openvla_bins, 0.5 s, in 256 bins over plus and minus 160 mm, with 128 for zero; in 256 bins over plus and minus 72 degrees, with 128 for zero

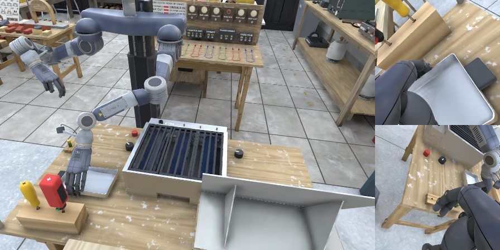R -636 -158 1135, -3 79 61, 88 31 -36, 56, tips 15 11 124, 24 82 125, 6 82 125, -10 40 66, -21 39 59. L -422 214 925, -3 79 61, 16 -60 79, 96, tips 16 18 119, 21 -114 119, 4 -112 122, -13 -112 119, -28 -106 101. Base. Camera 761, 4 -79 -61

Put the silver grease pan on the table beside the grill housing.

128 128 128 128 128 128 149 128 128 128 128 128 128 128 128 128 128 128 128 128 128 128 128 112 116 128 128 128 255 127 129 128 128 129 129 128 129 129 128 129 128 128 127 127 128 128 128
